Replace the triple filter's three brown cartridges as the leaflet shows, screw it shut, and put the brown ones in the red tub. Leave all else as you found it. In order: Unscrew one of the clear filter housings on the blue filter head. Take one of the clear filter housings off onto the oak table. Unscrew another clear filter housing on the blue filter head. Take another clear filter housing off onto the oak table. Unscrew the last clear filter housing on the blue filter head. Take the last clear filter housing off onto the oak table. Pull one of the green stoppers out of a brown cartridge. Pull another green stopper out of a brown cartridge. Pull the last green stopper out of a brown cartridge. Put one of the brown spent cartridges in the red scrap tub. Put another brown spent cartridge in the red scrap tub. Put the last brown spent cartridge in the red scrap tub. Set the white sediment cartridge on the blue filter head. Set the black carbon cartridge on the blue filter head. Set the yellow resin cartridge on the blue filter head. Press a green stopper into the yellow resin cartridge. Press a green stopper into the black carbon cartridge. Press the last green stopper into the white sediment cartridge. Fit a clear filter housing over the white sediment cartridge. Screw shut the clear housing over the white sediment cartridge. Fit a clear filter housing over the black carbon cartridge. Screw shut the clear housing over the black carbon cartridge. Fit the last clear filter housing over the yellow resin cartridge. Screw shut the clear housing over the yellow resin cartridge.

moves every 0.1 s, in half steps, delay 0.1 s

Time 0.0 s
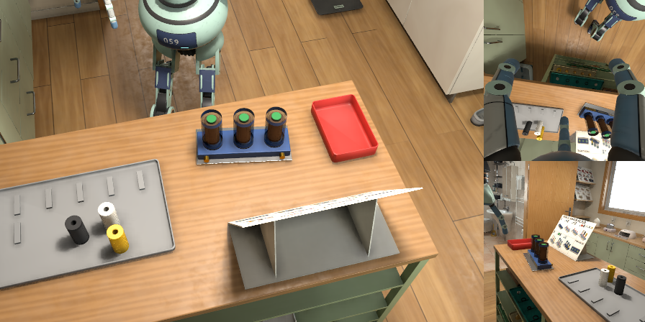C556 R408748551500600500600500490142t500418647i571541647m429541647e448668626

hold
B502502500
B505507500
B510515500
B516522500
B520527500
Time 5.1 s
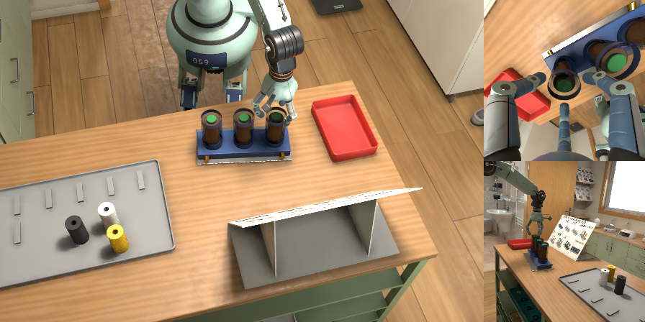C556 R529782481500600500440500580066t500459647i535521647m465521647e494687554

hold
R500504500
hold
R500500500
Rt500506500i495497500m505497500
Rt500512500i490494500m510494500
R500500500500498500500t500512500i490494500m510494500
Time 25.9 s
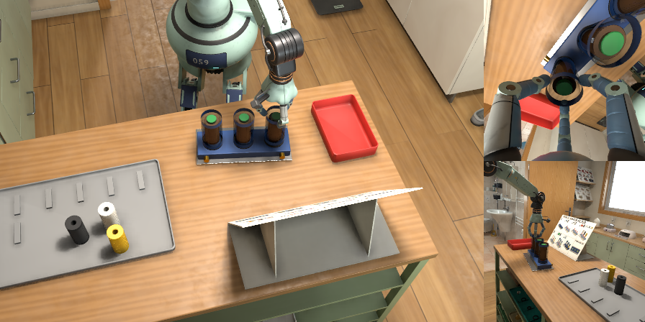C556 R529782481500600500474500597051t500467646i529517646m471517647e494687554

hold
Ri470482484m531479482
R501496502
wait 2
Rt500514496i484490494m517489493
R500496500500504500500t500499500i499500500m501500500
R500496500500512500500t500498500i502501500m498501500
R500498500500526500500t500496500i503502500m496502500
R500498500500562500500t500495500i504503500m495502500
R501500502500596500500t500495500i504503500
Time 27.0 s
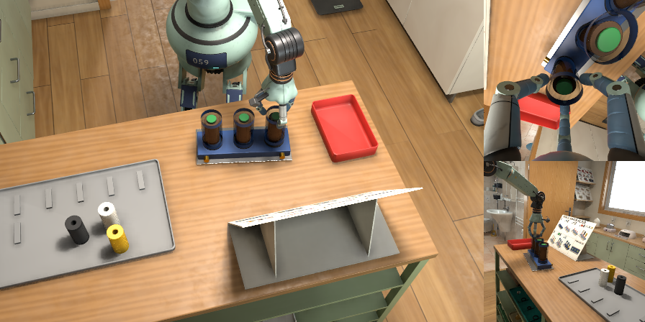C556 R529782481500600500490500599058t500463647i532518647m468519647e494687554

R501500502500610500500t500498500i503502500m497501500
R500500500499612498500i501501500
R500500500499614498500m500500499
R498502501500614500500
R500502500500614500500
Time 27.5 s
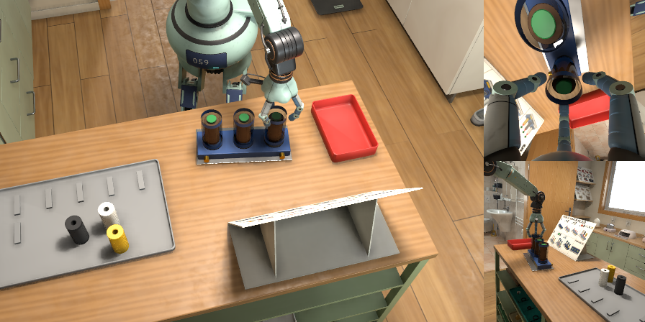C556 R529782482500600500580500560064t500460647i535521647m465520647e493687554

R500506500500608500500i500499500
R500512500500574500500
R500516500500536500500
R500512500500514500500
hold
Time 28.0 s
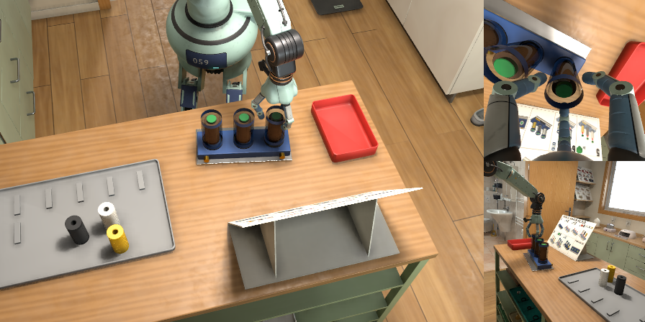C556 R529784482500600500600500496064t500460647i535520647m465520646e494688554

hold
hold
R500500500500498500500t500512500i489494500m510494500
R500500500500494500500
R500500500502488499500t500513500i489494500m510494500
R500500500502474499500t500506498i495497498m506497498
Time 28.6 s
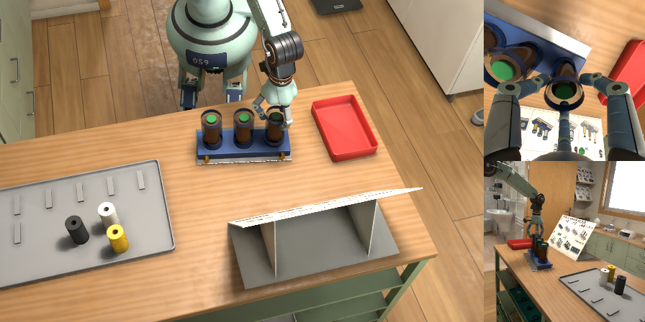C556 R529785482500600500600500498053t500466648i529517648m469518647e494688554

R502500499500436500500t500515494i483489492m518490492
R502502499500400500500t500524489i472483484m530483485
R502500499500386500500t500528488i469481482m532482483
R500498500500382500500i469482483
R502498499500380500500m531482484
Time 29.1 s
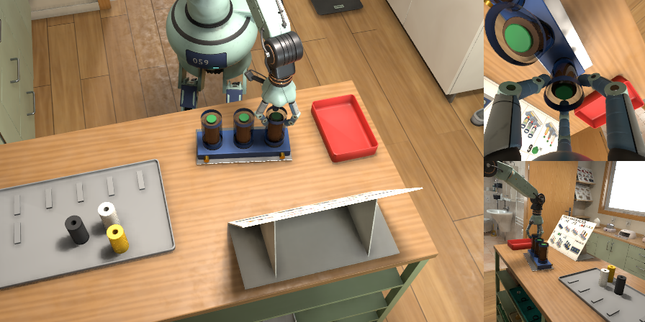C556 R529785481500600500574500568051t500467647i528516646m470517646e494688553

R502498499500380500500t500527489
R503496501500380500500
R503492501500390500500
R500494500500430500500
hold
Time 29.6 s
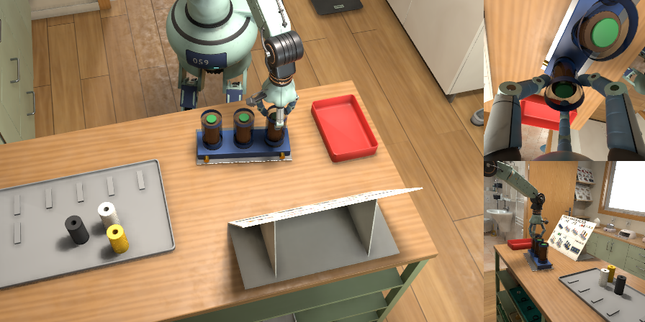C556 R529784482500600500478500598051t500467647i528516646m471518646e494688554

R500498500500496500500
R500498500
R500494500
R500466500m530480484
R500434500
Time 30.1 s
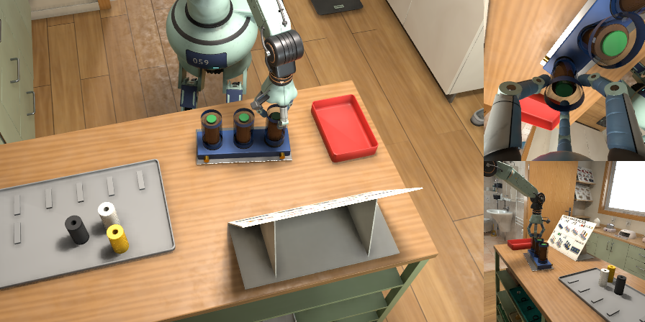C556 R529783482500600500473500596051t500467647i528516646m471518646e493687554

R498402501
R499388503500506500500
R499398504500532500500
R499426509500562500500
R499458528500586500500
